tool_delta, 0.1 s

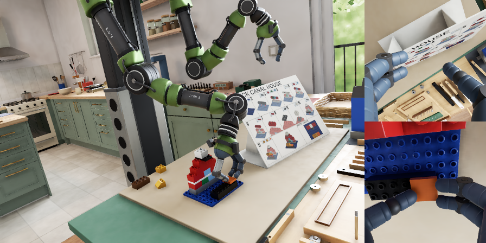R 84 421 776, -2 100 -2, 74 3 67, 21, tips 0 -18 129, 12 20 131, -12 20 131. L 354 91 1122, 0 100 0, 100 0 3, 46, tips 0 32 146, 12 -30 146, -12 -31 147. Base. Camera 467, -4 25 97, 99 17 0

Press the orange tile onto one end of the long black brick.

R499500502500500500485t500504498i500498498m500498499 L500500500t500500500i500500500m500500500 B500500500
